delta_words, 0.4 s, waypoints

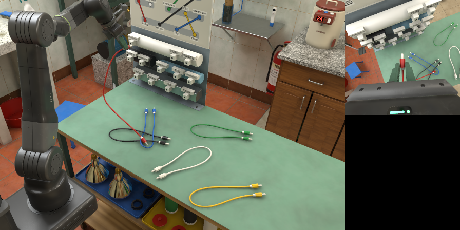R -201 623 1323, 37 89 27, 60 -1 -80, 15. Base. Camera 979, 1 60 80, 100 -2 0

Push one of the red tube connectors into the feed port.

R left 38 down 135 away 46 tipnear 1 ccw 10 tipleft 2 close 14 B500500500
